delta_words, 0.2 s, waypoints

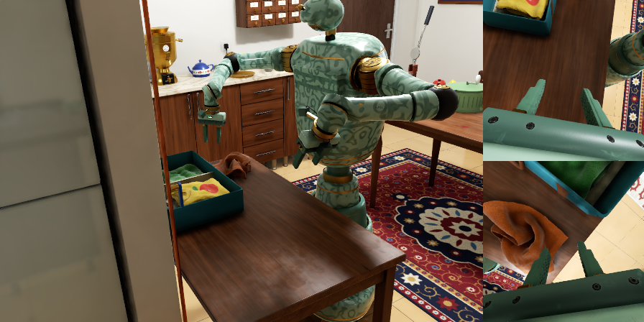R -156 608 1715, -7 100 -4, -97 -5 23, 46. L 169 492 1154, -29 86 41, 88 8 46, 60. Base. Camera 1520, -2 38 92, 100 5 0

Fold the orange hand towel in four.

R right 6 down 11 away 8 cw 4 L right 0 B500499500
